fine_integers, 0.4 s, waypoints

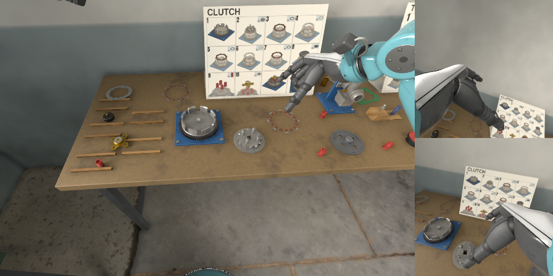R 527 -218 999, 4 53 -84, 99 -16 -5, 72, tips 15 -12 123, 16 105 124, 6 44 74. L 492 158 1238, 51 -78 -37, -86 -45 -24, 72, tips 15 12 123, 16 -105 124, 6 -44 74. Base. Camera 165 -5 1300, 61 -4 -79, -7 -100 0
52683,-21791,99950,-20579,-17240,-5432,7176,1516,-1227,12300,1556,10532,12381,610,4364,7420,49200,15827,123848,18786,-13488,14664,7175,1516,1229,12299,1555,-10531,12382,609,-4360,7431,0,0,0

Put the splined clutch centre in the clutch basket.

53362,-17078,93222,-20283,-22425,-1483,7191,1500,-1198,12309,1587,10561,12424,609,4363,7409,49172,15813,123837,18770,-13504,14658,7185,1512,1192,12311,1587,-10561,12424,608,-4359,7419,1,-4,0
